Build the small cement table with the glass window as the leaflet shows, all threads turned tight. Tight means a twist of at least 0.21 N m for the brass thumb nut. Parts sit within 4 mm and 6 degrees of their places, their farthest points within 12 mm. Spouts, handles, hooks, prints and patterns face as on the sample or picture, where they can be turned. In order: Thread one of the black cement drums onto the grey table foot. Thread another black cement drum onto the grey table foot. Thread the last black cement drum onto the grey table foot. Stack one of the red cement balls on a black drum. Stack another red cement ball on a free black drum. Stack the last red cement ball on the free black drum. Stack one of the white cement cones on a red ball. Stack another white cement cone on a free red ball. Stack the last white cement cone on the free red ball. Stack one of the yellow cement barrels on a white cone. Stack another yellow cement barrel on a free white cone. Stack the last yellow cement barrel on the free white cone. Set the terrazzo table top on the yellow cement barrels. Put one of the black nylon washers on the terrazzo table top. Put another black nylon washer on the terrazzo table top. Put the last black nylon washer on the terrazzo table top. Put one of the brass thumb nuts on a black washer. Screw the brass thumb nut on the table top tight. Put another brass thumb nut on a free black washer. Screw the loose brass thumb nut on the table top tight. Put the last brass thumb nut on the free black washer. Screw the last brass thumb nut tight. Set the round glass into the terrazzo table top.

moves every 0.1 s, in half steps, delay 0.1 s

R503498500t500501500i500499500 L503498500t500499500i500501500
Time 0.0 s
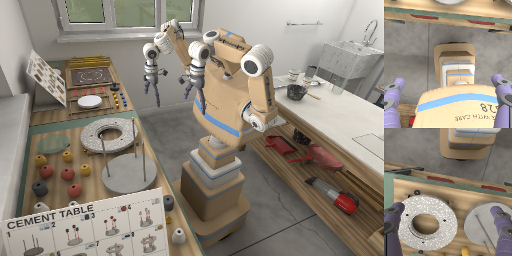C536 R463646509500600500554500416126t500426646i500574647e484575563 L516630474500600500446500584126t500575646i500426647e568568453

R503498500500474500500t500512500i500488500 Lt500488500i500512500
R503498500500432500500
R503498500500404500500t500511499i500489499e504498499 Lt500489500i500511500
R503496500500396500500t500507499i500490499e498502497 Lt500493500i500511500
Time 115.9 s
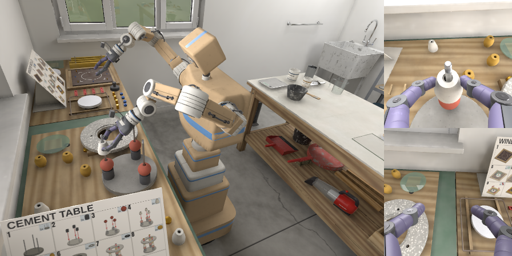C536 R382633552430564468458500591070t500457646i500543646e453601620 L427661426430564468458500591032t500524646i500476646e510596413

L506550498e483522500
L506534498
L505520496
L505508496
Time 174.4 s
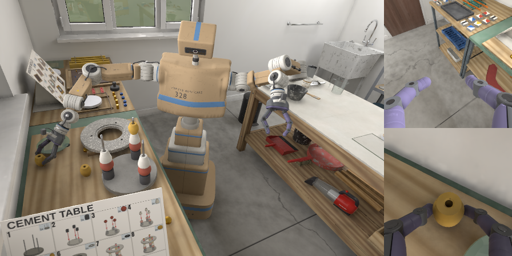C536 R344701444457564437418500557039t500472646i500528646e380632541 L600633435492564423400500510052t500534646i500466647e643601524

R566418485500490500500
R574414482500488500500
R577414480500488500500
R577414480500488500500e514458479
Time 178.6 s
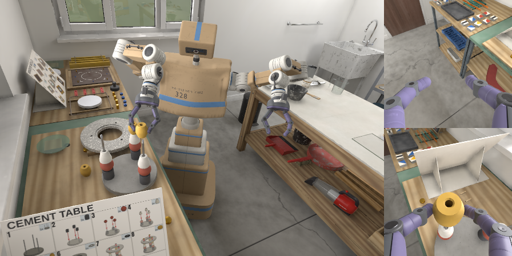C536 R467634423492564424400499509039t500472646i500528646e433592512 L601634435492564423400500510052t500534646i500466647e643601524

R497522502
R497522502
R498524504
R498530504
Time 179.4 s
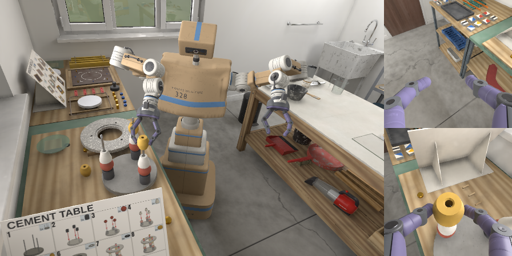C536 R467651423493565424400499509039t500472646i500528646e429599507 L600634435492564423400500510052t500534646i500466647e643601524

R498538504
R498524504
hold
R500500503
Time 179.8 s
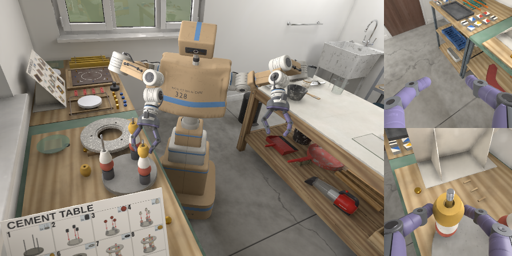C536 R467658423493564424400500509039t500472646i500528646e429602506 L600634435492564423400500510052t500534646i500466647e643601524

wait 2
Rt500517495i500474491
Rt500506499i500491498
Rt500499500i500501500
Rt500497500i500503500
Rt500495500i500504500
Rt500491500i500508500
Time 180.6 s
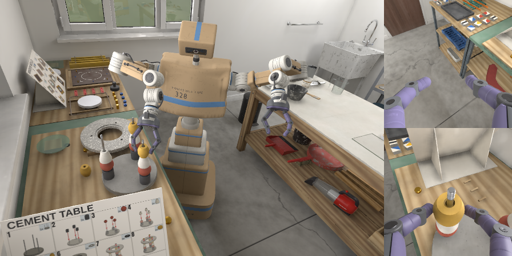C536 R467658423493565424400500509045t500470646i500531646e429603506 L600634435492564423400500510052t500534646i500466647e643601524

Rt500493500i500506500
Rt500496500i500504500
Ri500501500
hold
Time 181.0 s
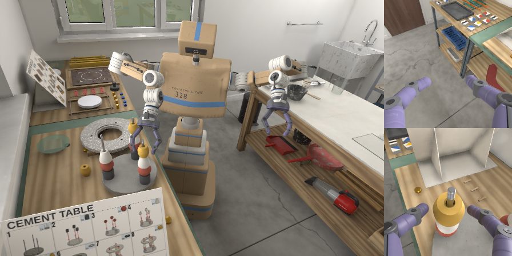C536 R467658423493565424400500509058t500463646i500537646e429603506 L600634435492564423400500510052t500534646i500466647e643601524

hold
R498484507t500498500i500502500
R497468512
R495442524
R487420532e494452532
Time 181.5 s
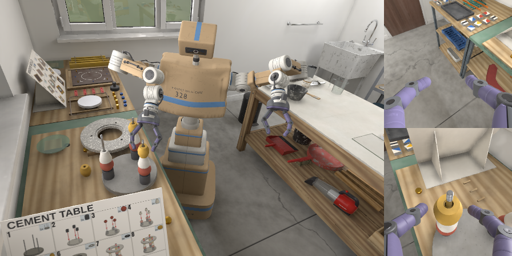C536 R467652425493564424400500509061t500461646i500538646e428599508 L600634435492564423400500510052t500534646i500466647e643601524

R467414542e480440550
R445422546500502500500e462450556
R419454545
R403494540500504500500
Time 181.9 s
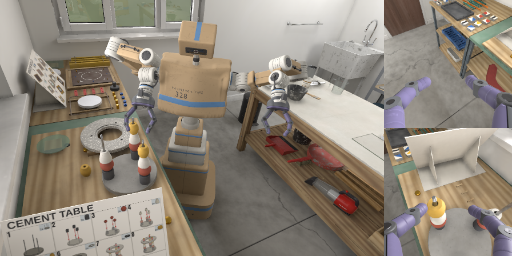C536 R456637434492564424400500510061t500461646i500539646e419590519 L601634435492564423400500510052t500534646i500466647e643601524

R395528533500504500500
R399546528500504500500
R405558526500504500500
R409564525500506500500
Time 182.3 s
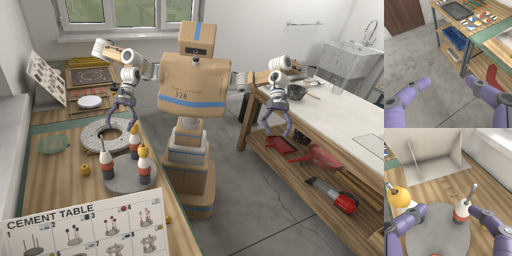C536 R435646440490564424401500513061t500461646i500539646e401598527 L600634435492564423400500510052t500534646i500466647e643601524

R410570522502506499500
R413572520502506499500
R418576516500506500500
R421578511500506500500
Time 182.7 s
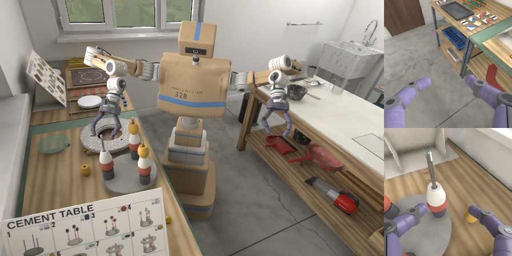C536 R415664444487564425402500517061t500461646i500539646e388611534 L600634435492564423400500510052t500534646i500466647e643601524

R424584504500506500500
R429586495500506500500
R442584486498506501500
R456578481
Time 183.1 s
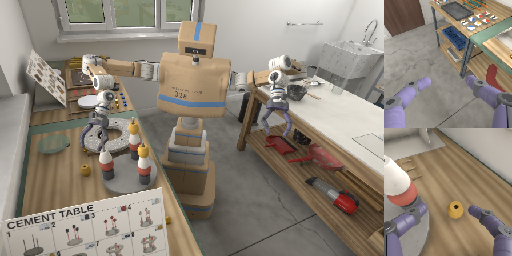C536 R402681442484565425402500521061t500461646i500539646e382623539 L600633435492564423400500510052t500534646i500466647e643601524

R474558482498502501500
R489532488e504512485
R499514496e504500489
hold
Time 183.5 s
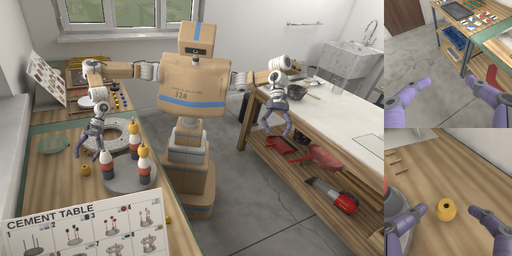C536 R398690439483564425402500522061t500461646i500539646e382627538 L600633435492564423400500510052t500534646i500466647e643601524

hold
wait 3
R503496500
hold
R503496500
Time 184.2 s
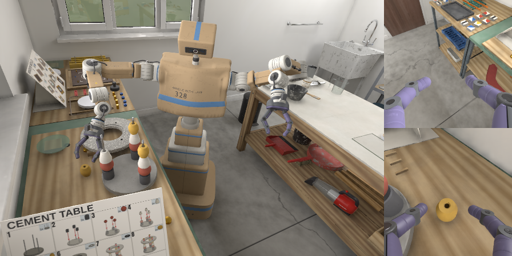C536 R398690439483564425402500522061t500461646i500539646e382626537 L600634435492564423400500510052t500534646i500466647e643601524

hold
hold
hold
R499506498
R498516494
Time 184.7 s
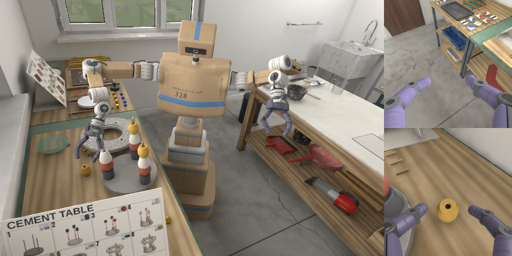C536 R398691439483564425402500522061t500461646i500539646e382627537 L600633435492564423400500510052t500534646i500466647e643601524

R498530491
R499540488
R496542488
R497536490
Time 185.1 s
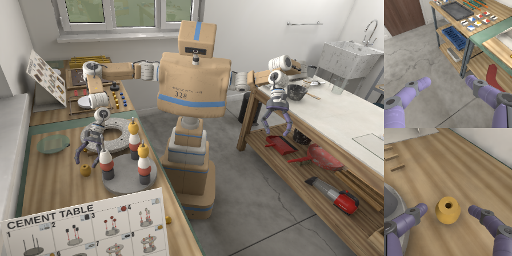C536 R398699436483564425402500522061t500461646i500539646e383630534 L600634435492564423400500510052t500534646i500466647e643601524

R498530491
R499522496
R499510498
hold
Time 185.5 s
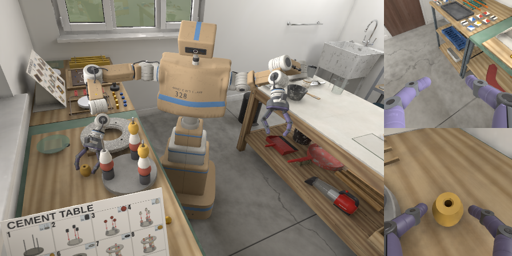C536 R397704434483564425402500522061t500461646i500539646e384632532 L600634435492564423400500510052t500534646i500466647e643601524

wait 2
Rt500505500i500495500
hold
Rt500505500i500495500
Rt500505500i500495500
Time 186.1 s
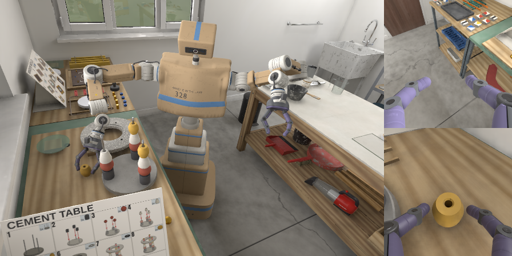C536 R397704434483564425402500522053t500465646i500534646e384632532 L600634435492564423400500510052t500534646i500466647e643601524

Rt500505500i500495500
Rt500505500i500495500
Rt500505500i500495500
Rt500500501i500495500
Rt500504499i500493499
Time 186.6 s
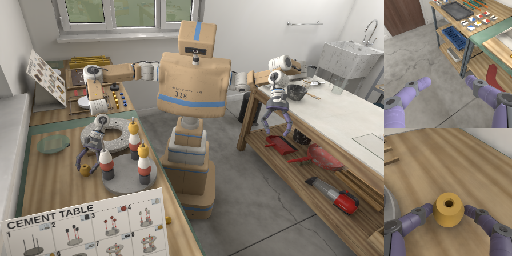C536 R397704434483564425402500522043t500471646i500530647e384632532 L600634435492564423400500510052t500534646i500466647e643601524

Rt500513496i500481494
Rt500522492i500471489
Rt500522492i500469488
Rt500523492i500468488
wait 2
R502486503
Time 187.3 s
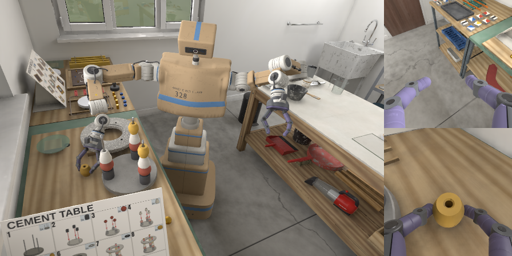C536 R397704434483564425402500522039t500472645i500528646e384632532 L600634435492564423400500510052t500534646i500466647e643601524

R502470503
R504444499
R506424498
R510404493
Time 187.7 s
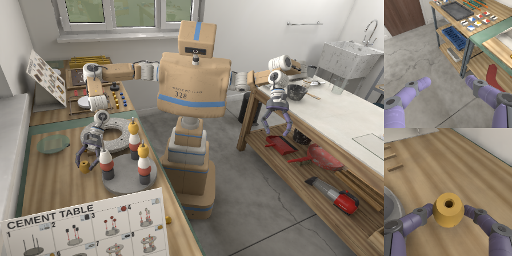C536 R398694434483564425402500522039t500472645i500528646e384628533 L600633435492564423400500510052t500534646i500466647e643601524

R510394490
R512392489e516450491
R513392488e522444486
R516392488
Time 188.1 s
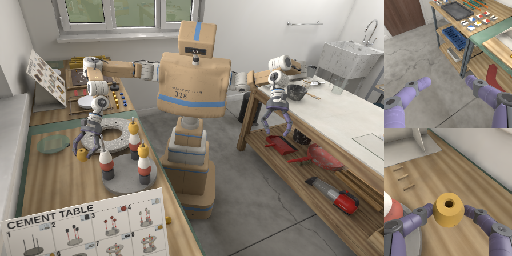C536 R400673431483564425402500522039t500472645i500528646e386618532 L600634435492564423400500510052t500534646i500466647e643601524

R518392487
R521394484
R525396484
R531398482
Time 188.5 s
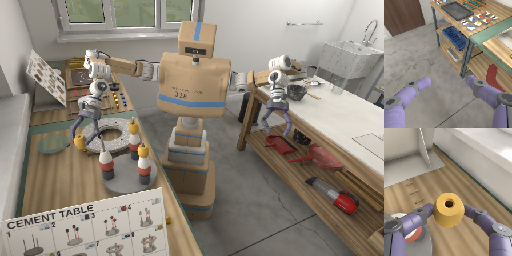C536 R404651428483564425402500522039t500472645i500528646e393608529 L600634435492564423400500510052t500534646i500466647e643601524

R536404478
R540412477500502500500
R539424479
R529446486
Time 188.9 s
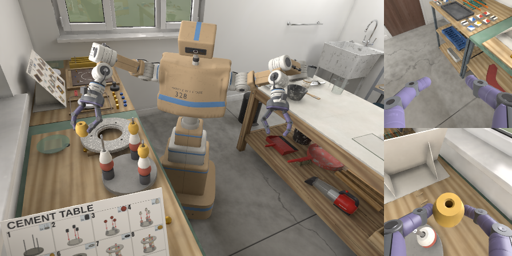C536 R412633423483565426403500523039t500472645i500528646e404598523 L600634435492564423400500510052t500534646i500466647e643601524

R517468492
R506484498
hold
hold
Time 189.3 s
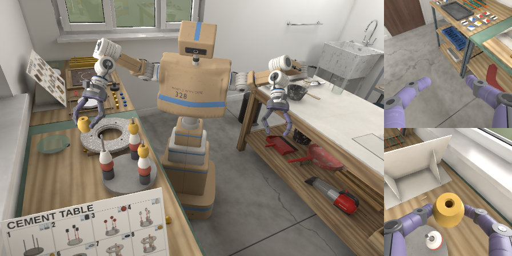C536 R415629421483564425403500523039t500472645i500528646e408596522 L600634435492564423400500510052t500534646i500466647e643601524

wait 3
R498498504
hold
hold
R500498503
hold
R501498504
R512498509
R525498514
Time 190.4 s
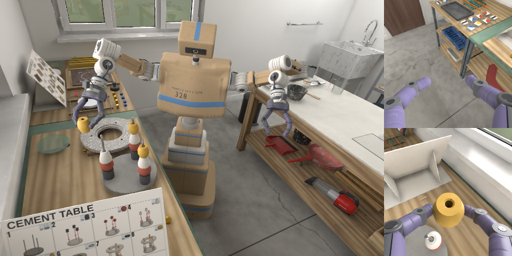C536 R415629422483564425403500523039t500472645i500528646e407596522 L600634435492564423400500510052t500534646i500466647e643601524

R544502522
R552506526
R541518522e506496498
R525528514
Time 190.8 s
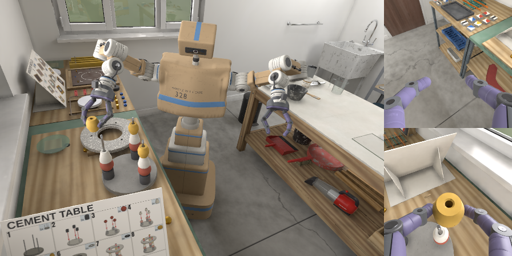C536 R424630425483564425403500523039t500472645i500528646e408595522 L600634435492564423400500510052t500534646i500466647e643601524

R510530507
R502528506
R498524504
R500522503
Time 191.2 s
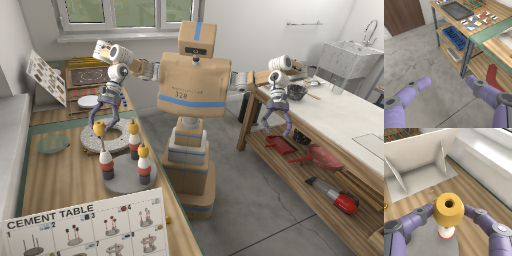C536 R426637427482564425403500523039t500472645i500528646e407597522 L600634435492564423400500510052t500534646i500466647e643601524

R500524503
R500528503
R500546503
R500562503
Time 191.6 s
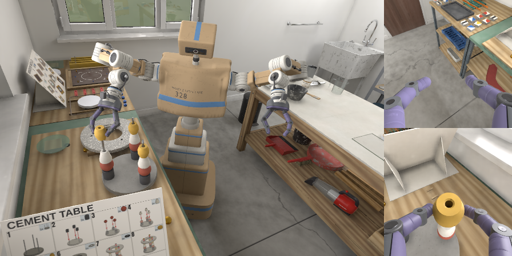C536 R426644426483564425403500523039t500472645i500528646e405600520 L600634435492564423400500510052t500534646i500466647e643601524

R498562504
R498554504
R500536503
R500522503
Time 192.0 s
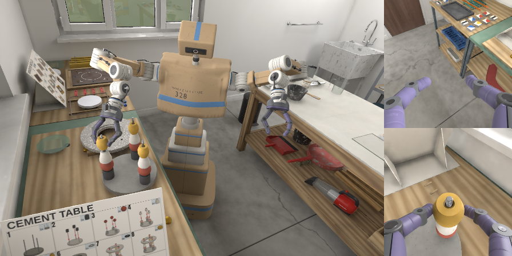C536 R426657426482564425403500523039t500472645i500528646e403606519 L600634435492564423400500510052t500534646i500466647e643601524

R500506503
R500500503
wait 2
R500500503t500511497i500483495
Rt500499500i500499500
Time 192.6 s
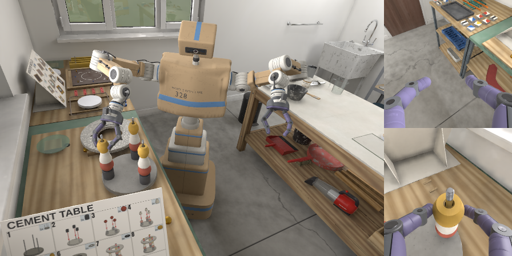C536 R426658426483564425403500523040t500471646i500528646e402607519 L600634435492564423400500510052t500534646i500466647e643601524

Rt500498500i500502500
Rt500496500i500504500
Rt500493500i500508500
Rt500492500i500508500
Rt500495500i500505500
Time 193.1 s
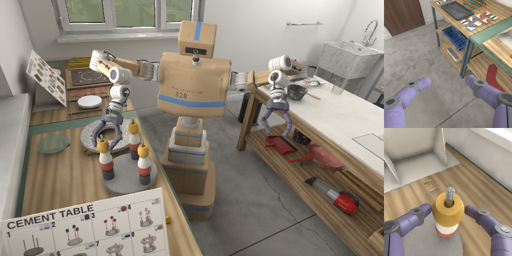C536 R426659426483564425403500523054t500464646i500535646e402607519 L600634435492564423400500510052t500534646i500466647e643601524

hold
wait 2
R500488510 L488496501
R504476522498498501500 L473498500500498500500
R515466544498494501500 L449498498497494500500
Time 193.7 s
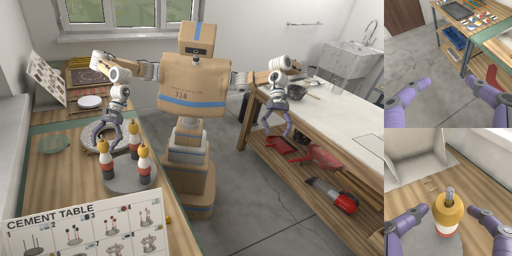C536 R426657428483564425403500522058t500463646i500537646e402606520 L598634435493564423400500509052t500534646i500466647e642599523

R530460557497490500500 L428496496496490501500
R556456555497488500500 L409496495496490501500
R581456542496486501500e532452506 L398496494496488501500e401438461
R598460517496484501500e554444492 L397498492497488500500e385438466
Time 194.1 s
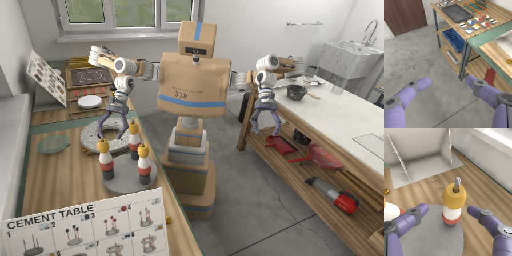C536 R435649438488562422401500515058t500463646i500537646e403599524 L583634433497562421400500503052t500534646i500466647e627590515

R602462496496486501500 L397496492494488499500e379450468
R604464480497486500500 L394498492494488499500e371460474
R602466469497484500500 L397498492496488501500e368470481
R600466463496482501500 L404496494496490501500e377482489
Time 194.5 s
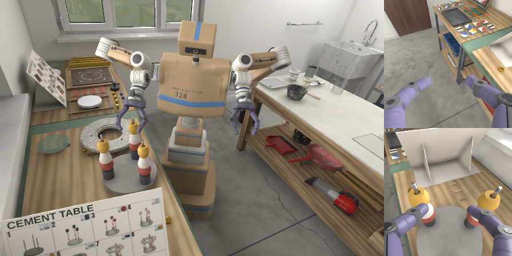C536 R456642436496560420400500505058t500463646i500537646e416592519 L561633431505559420400500493052t500534646i500466647e600580510

R596468461496482501500 L415498496496490501500e389490498
R587470463496482498500 L442498499497494500500e420496502
R578472467496482498500e545510474 L466496501497496500500
R557478480497486500500e532512479 L486498501
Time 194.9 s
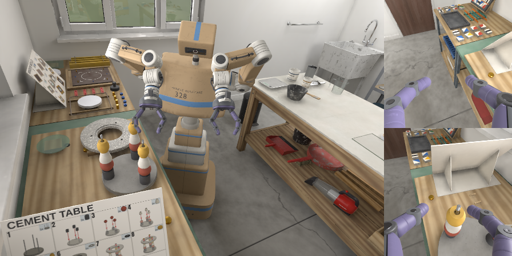C536 R476636427506558419400500492058t500463646i500537646e429591513 L546634430511558419401500487052t500534646i500466647e583578511

R537486490497492500500e520508487
R518490497497496500500
hold
hold
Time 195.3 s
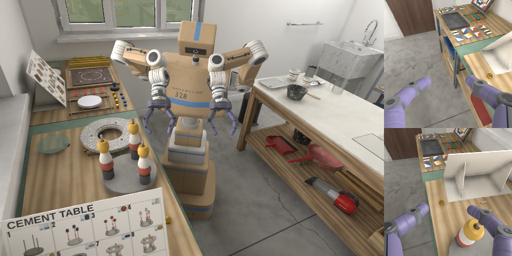C536 R483634424511557419401500487058t500463646i500537646e431592512 L545634429511557419401500486052t500534646i500466647e582579510

hold
hold
hold
L504496502
hold
